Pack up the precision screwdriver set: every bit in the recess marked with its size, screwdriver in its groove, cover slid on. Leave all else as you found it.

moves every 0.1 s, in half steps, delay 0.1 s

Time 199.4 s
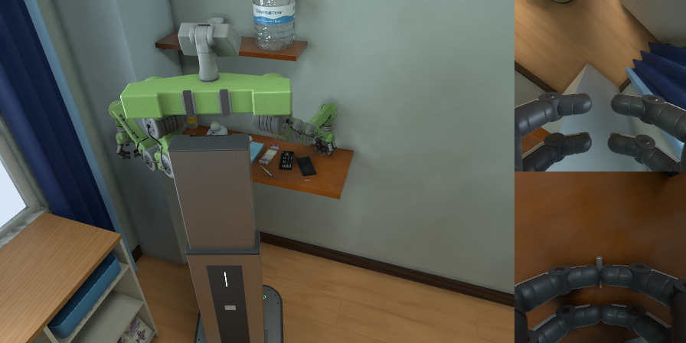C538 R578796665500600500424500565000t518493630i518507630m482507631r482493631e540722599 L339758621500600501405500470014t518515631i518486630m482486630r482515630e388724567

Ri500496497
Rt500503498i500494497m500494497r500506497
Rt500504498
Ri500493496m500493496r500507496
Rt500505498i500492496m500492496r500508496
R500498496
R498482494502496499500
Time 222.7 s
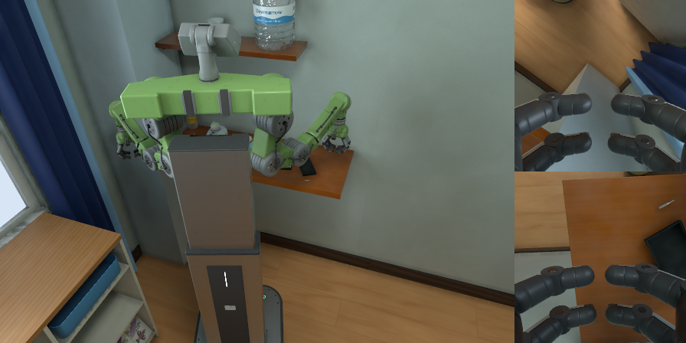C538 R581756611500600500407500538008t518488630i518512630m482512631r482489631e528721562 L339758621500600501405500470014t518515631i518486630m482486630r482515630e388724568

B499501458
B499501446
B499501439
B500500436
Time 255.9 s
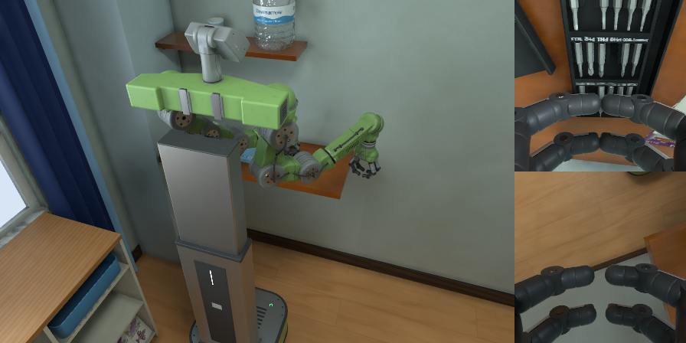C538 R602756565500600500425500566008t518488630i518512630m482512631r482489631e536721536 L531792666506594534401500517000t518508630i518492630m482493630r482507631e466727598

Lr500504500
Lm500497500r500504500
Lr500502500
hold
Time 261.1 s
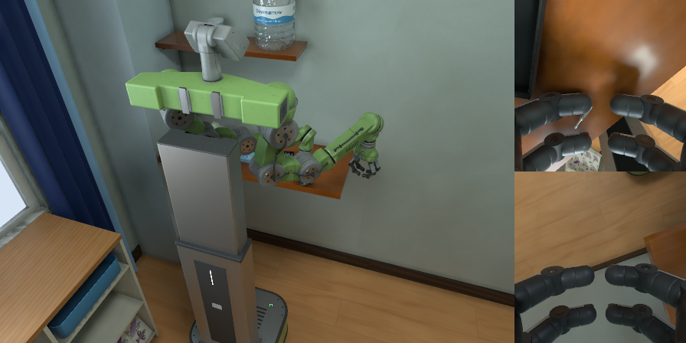C538 R602756565500600500425500566008t518488630i518512630m482512631r482489631e536721536 L543795601495598482541485410013t518515630i518486630m482485630r482515631e476719584

L496496498
L496486498
L493476500
L480470513
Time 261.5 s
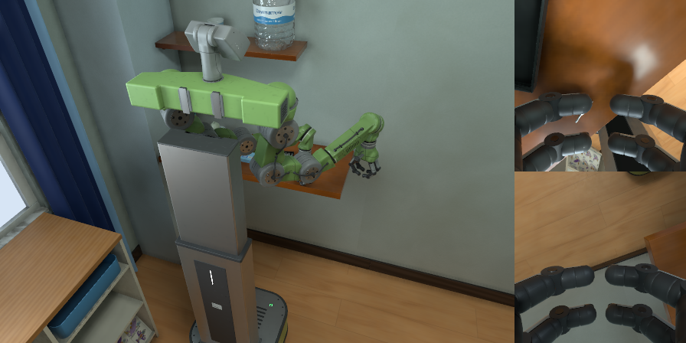C538 R602756565500600500425500566008t518488630i518512630m482512631r482489631e536721536 L543793601495598481541485410013t518515630i518486630m482485630r482515631e475720584

L470470524
L476482518
L490494507
hold
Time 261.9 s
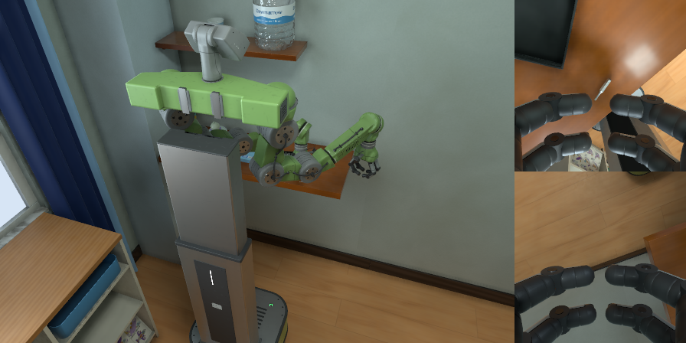C538 R602756565500600500425500566008t518488630i518512630m482512631r482489631e536721536 L538789605496598482541485410013t518515630i518486630m482485630r482515631e471720584

hold
hold
hold
L491488494511504495500
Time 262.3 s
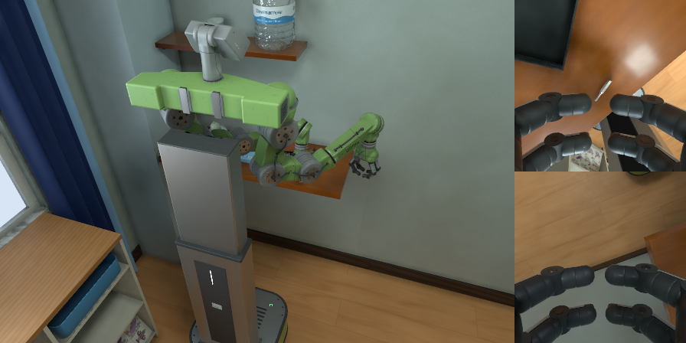C538 R602756565500600500425500566008t518488630i518512630m482512631r482489631e536721536 L539789605495598481541485410013t518515630i518486630m482485630r482515631e471720585

L487482487523506492500
L484494482525508494500
L484510482520508494500
L489510490512504497500
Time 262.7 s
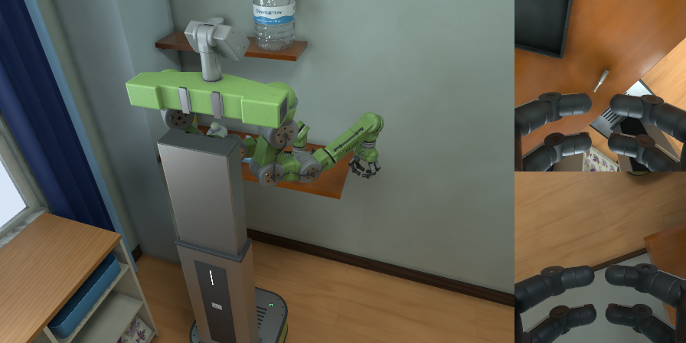C538 R602756565500600500425500566008t518488630i518512630m482512631r482489631e536721536 L536787602499600496536497407013t518515630i518486630m482485630r482515631e465725579

hold
hold
hold
hold
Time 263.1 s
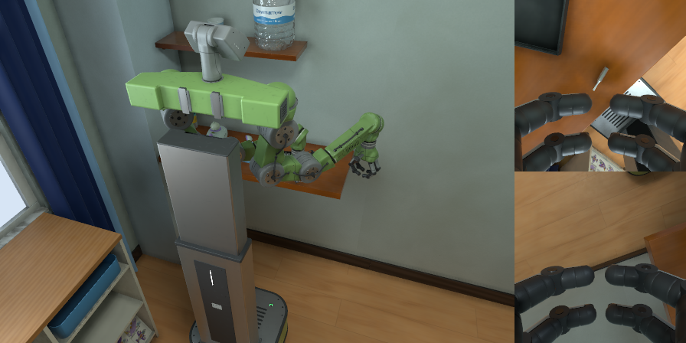C538 R602756565500600500425500566008t518488630i518512630m482512631r482489631e536721536 L536788602500600500535500406013t518515630i518486630m482485630r482515631e463727576

hold
L495498496
hold
L498500497
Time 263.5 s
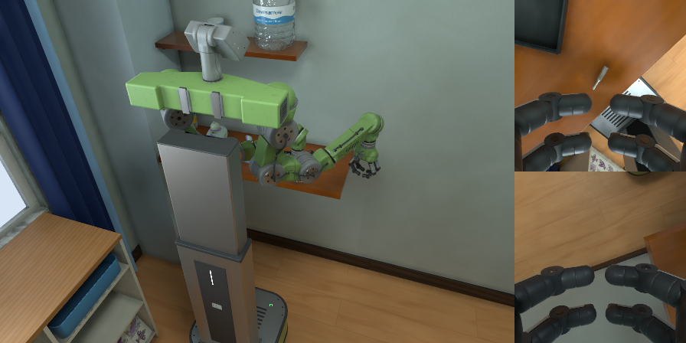C538 R602756565500600500425500566008t518488630i518512630m482512631r482489631e536721536 L536788602500600500535500406013t518515630i518486630m482485630r482515631e463727576

hold
hold
hold
L501506502
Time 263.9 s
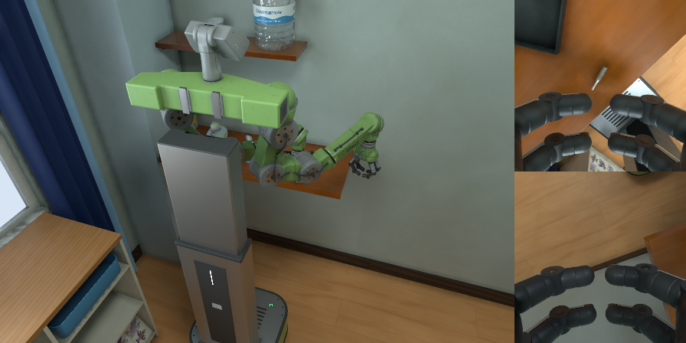C538 R602756565500600500425500566008t518488630i518512630m482512631r482489631e536721536 L536789602500600500535500406013t518515630i518486630m482485630r482515631e463727576

L505514504
L508526505
L510534505
L507528503
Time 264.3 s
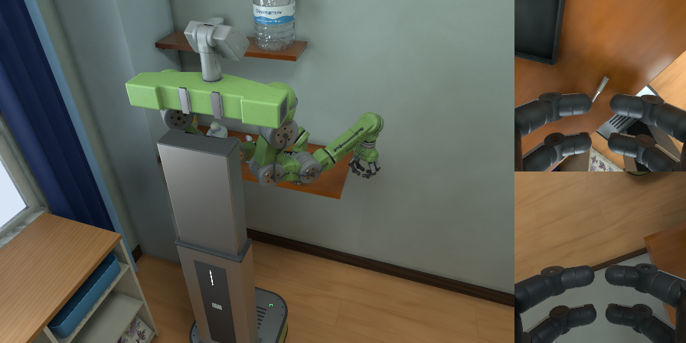C538 R602756565500600500425500566008t518488630i518512630m482512631r482489631e536721536 L538793602499600500535500406013t518515630i518486630m482485630r482515631e464727577

L500516500
L497508499
hold
hold
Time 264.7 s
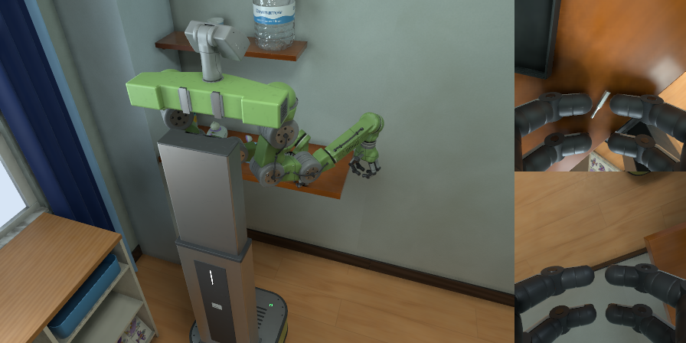C538 R602756565500600500425500566008t518488630i518512630m482512631r482489631e536721536 L539797603500600500535500406013t518514630i518486630m482486630r482514630e466727577

Lt500497501i500502501m500502501r500498501
L497500499500502500500t500494500i500504500m500504500r500495500
Li500505500m500505500
Lt500496500i500505500m500505500r500495500
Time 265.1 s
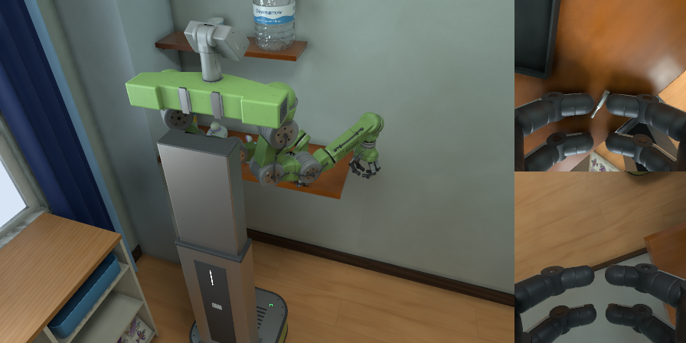C538 R602756565500600500425500566008t518488630i518512630m482512631r482489631e536721536 L539797603500600500534500406006t518510630i518488630m482488630r482512631e466727577

Lt500497500i500504500m500504500r500495500
Lt500497500i500504500m500504500r500495500
Lt500497500i500504500m500505500r500496500
Lt500500499i500502499m500502499r500499499
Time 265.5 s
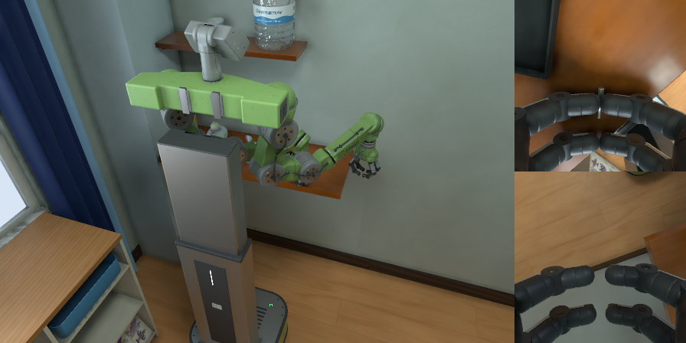C538 R602756565500600500425500566008t518488630i518512630m482512631r482489631e536721536 L539797603500600500534500406000t518507630i518492630m482493630r482507631e466727577

Lt500499498i500505497m500504497r500496497
Lt500498497i500506496m500505496r500495496
Lt500496498i500506497m500506497r500493497
L496500498t500495498i500507497m500506497r500493497
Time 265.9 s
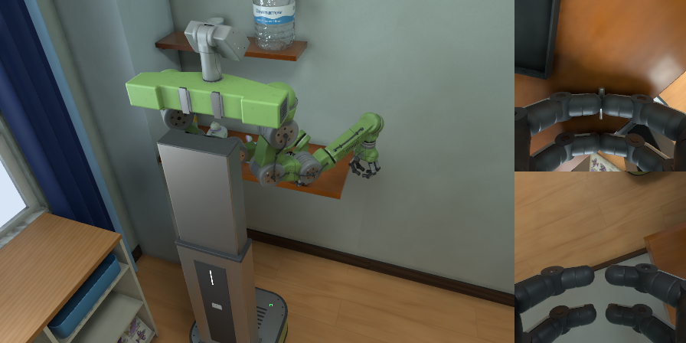C538 R602756565500600500425500566008t518488630i518512630m482512631r482489631e536721536 L539797603500600500534500406000t518507630i518493630m482494629r482506630e466727577

Li500508496m500507496r500493496
Lr500493496
Lt500495497
L497498499500498500500
L497488499502488499500
L497474499502474499500
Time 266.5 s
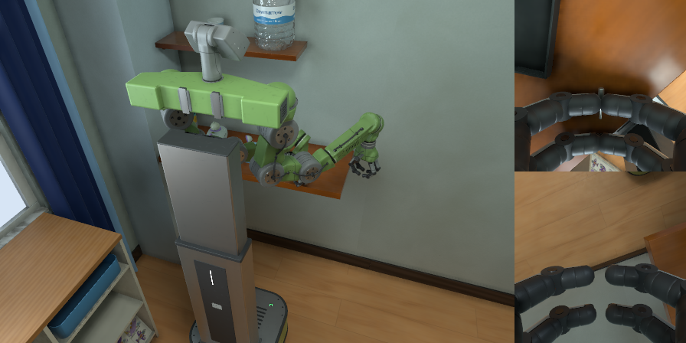C538 R602756565500600500425500566008t518488630i518512630m482512631r482489631e536721536 L539797603500600500535500406000t518507630i518493630m482494630r482505630e466727577

L497464502503446498500
L495460508508418497500
L493464514508406497500
L494468523506406494500
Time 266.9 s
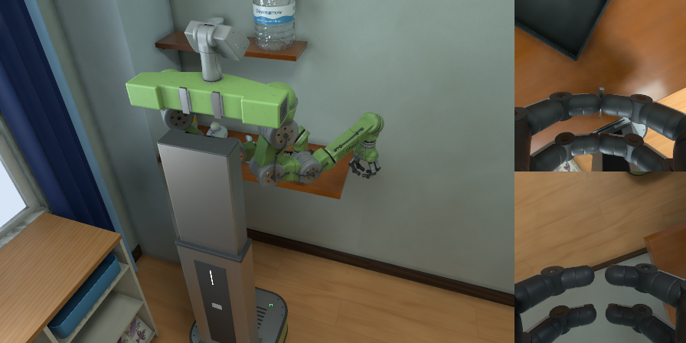C538 R602756565500600500425500566008t518488630i518512630m482512631r482489631e536721536 L538790604501600503569502427000t518507630i518493630m482494630r482505630e464728576

L493476533505404492500
L491484537506404491500
L492492539506406491500
L491496537505406490500
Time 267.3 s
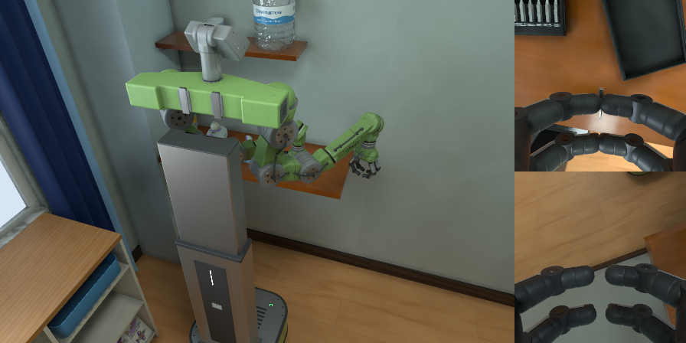C538 R602756565500600500425500566008t518488630i518512630m482512631r482489631e536721536 L537785611502600509600498492000t518507630i518493630m482494630r482505630e463729578

L489498538507406488500
L490498540507406486500
L490498540506406484500
L490498540505406482500
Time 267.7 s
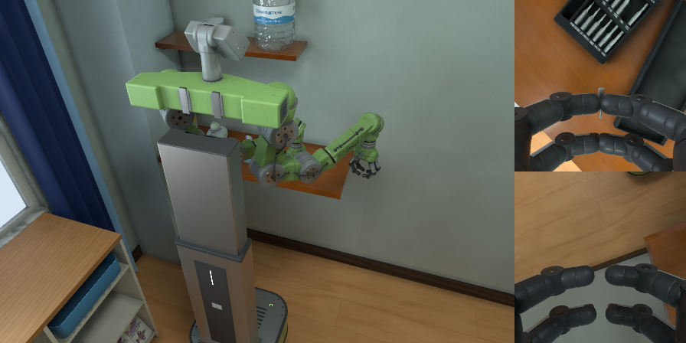C538 R602756565500600500425500566008t518488630i518512630m482512631r482489631e536721536 L536784620503599515579489560000t518507630i518493630m482494630r482505630e463730580

L490500540504406481500
L490500540506406480500
L489498538505406478500
L491498537504408476500
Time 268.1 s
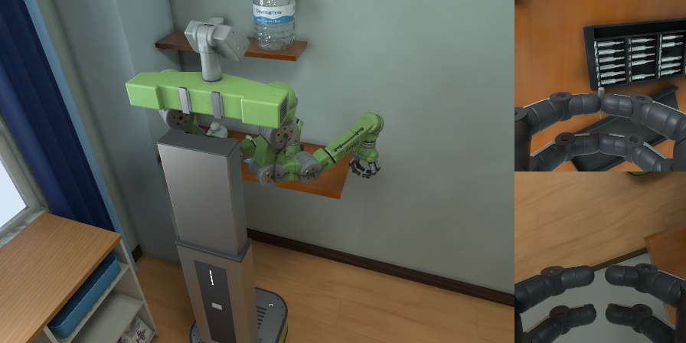C538 R602756565500600500425500566008t518488630i518512630m482512631r482489631e536721536 L534785630503598521518479596000t518507630i518493630m482494630r482505630e462732582

L490498540505408475500
L490500540504408473500
L491500537503408472500
L491504537503410472500
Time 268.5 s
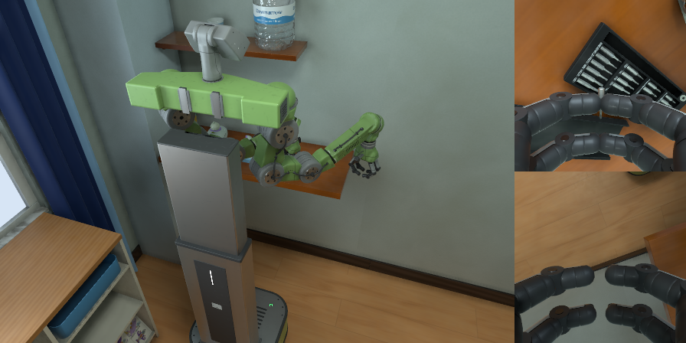C538 R602756565500600500425500566008t518488630i518512630m482512631r482489631e536721536 L532785639505596527447479583000t518507630i518493630m482494630r482505630e462733585

L489510535503412472500
L491514530503418472500
L493518519503442479500
L495516508501468487500
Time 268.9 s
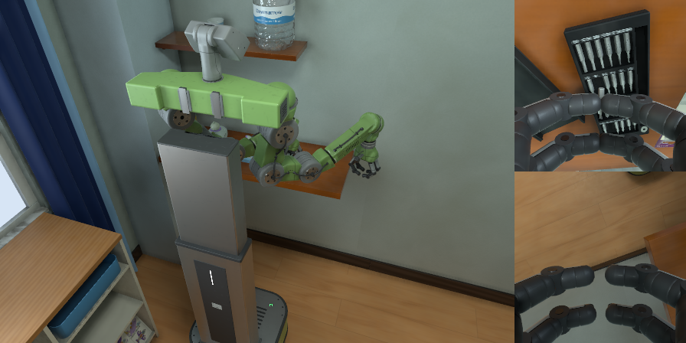C538 R602756565500600500425500566008t518488630i518512630m482512631r482489631e536721536 L531787647505594532405494531000t518507630i518493630m482494630r482505630e461734587

L497508499500486493500
hold
L496500498
hold
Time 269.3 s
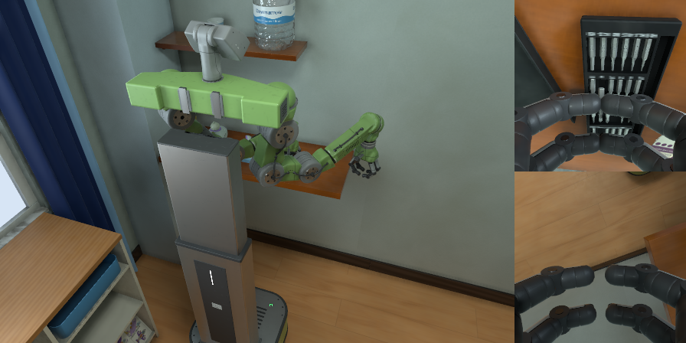C538 R602756565500600500425500566008t518488630i518512630m482512631r482489631e536721536 L531789648506594534401500516000t518507630i518493630m482494630r482505630e461734587

hold
hold
L499498498
L500498500
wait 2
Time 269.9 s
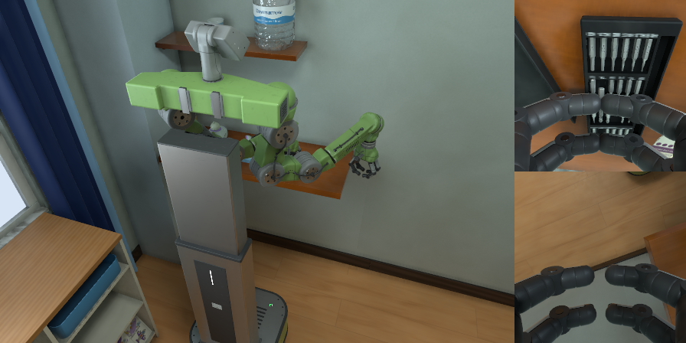C538 R602756565500600500425500566008t518488630i518512630m482512631r482489631e536721536 L531789648506594534401500517000t518507630i518493630m482494630r482505630e461734587

hold
L494504499500498500500
L494510499
L496508500
L497504499
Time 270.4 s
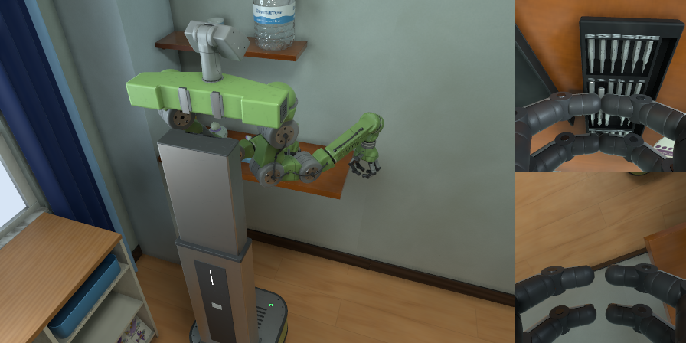C538 R602756565500600500425500566008t518488630i518512630m482512631r482489631e536721536 L530791648505594534401500516000t518507630i518493630m482494630r482505630e461734587

L498502497
L496500493t500497498i500506496m500505497r500495497
L497498495t500499499i500502499m500502499r500498499
Lt500501500i500499500m500499500r500501500
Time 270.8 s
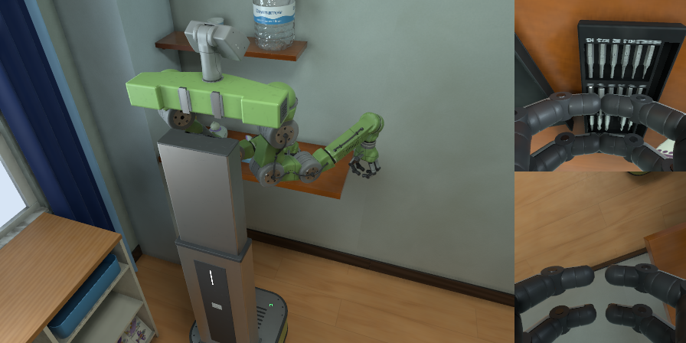C538 R602756565500600500425500566008t518488630i518512630m482512631r482489631e536721536 L530792648505594534401500516000t518507630i518493630m482494630r482505630e460735586

Lm500499500r500501500
Lt500502500i500498500m500498500r500502500
Lt500504500i500496500m500497500r500504500
Lm500496500r500504500
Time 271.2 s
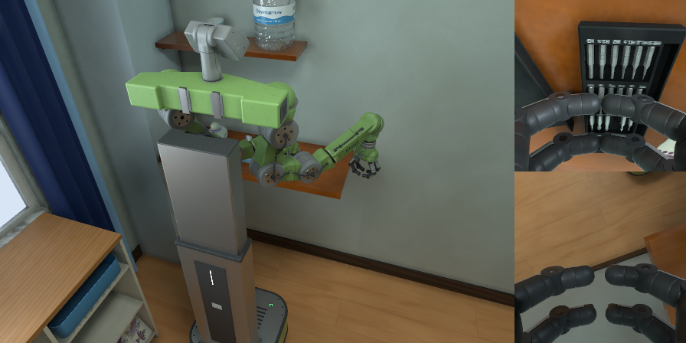C538 R602756565500600500425500566008t518488630i518512630m482512631r482489631e536721536 L530792648505594534401500516000t518508630i518492630m482492630r482507630e461735586

Lr500504500
hold
Li500499500
hold
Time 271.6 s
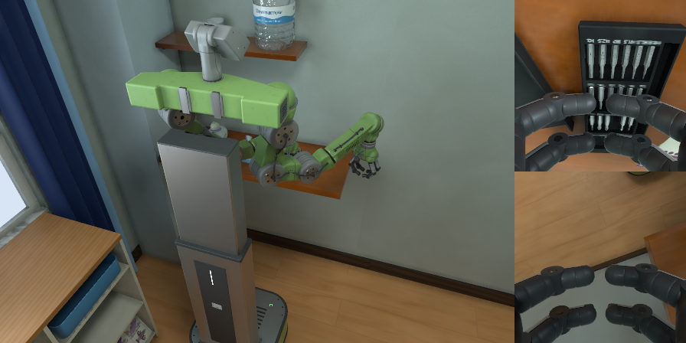C538 R602756565500600500425500566008t518488630i518512630m482512631r482489631e536721536 L530792648506594534401500516007t518512630i518488630m482488630r482512630e461735586

hold
L492478498498502501500
L478458500497504502500
L443452501495506503500
L406456501492508505500
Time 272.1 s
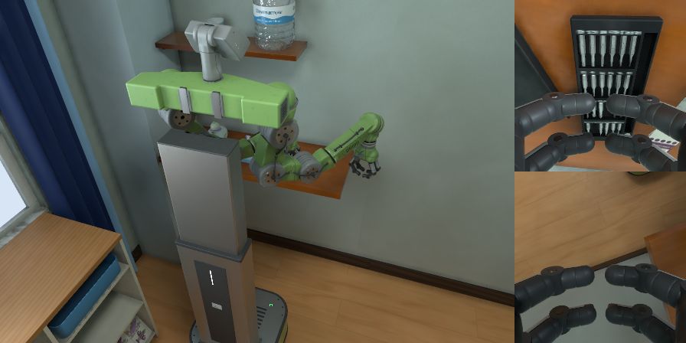C538 R602756565500600500425500566008t518488630i518512630m482512631r482489631e536721536 L527786648505595532402500518008t518512630i518488631m482488630r482512630e459735586

L387464502489510505500
L381472503489512505500
L381474503488512508500
L382476502488512508500
